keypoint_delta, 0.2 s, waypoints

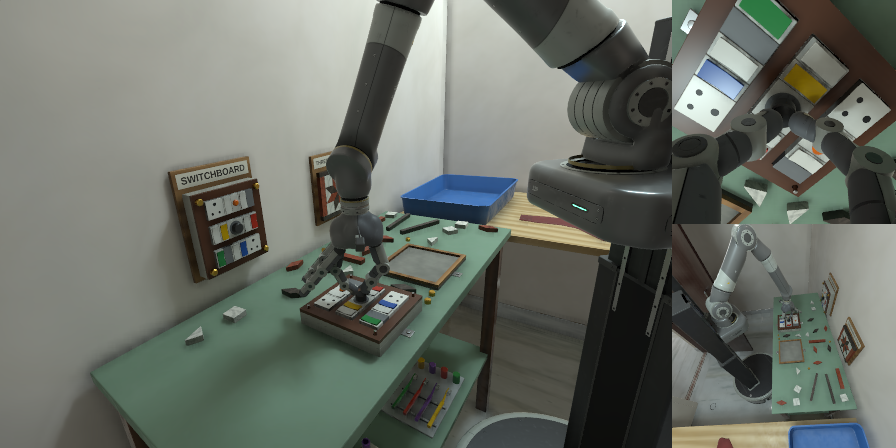R 24 389 686, 0 100 0, -100 0 3, 4, tips 0 -13 174, 30 122 159, 0 14 177, -30 122 159. Base. Camera 1291, -2 33 94, 100 8 0

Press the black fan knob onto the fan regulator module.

R500481500512500499491500499t500493501i500503497m500503501r500503497 B500500500
